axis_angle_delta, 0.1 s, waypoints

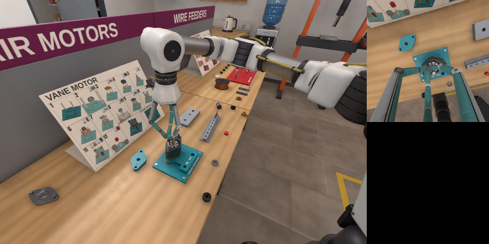R 531 -273 975, 0 0 -100, -94 -33 0, 0, tips 0 -5 199, 7 4 199, -5 3 199. Base. Camera 463 168 1377, 3 -79 -61, -100 -6 4

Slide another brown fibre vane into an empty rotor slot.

position: 0.0 0.2 -0.3; rotation: -0.35 0.86 0.37 2.9; gripper: 0.0; thumb: 0.0 0.5 -0.2; index: -0.8 -0.3 -0.3; middle: 0.8 -0.4 -0.3
base: 0.0 0.0 0.0
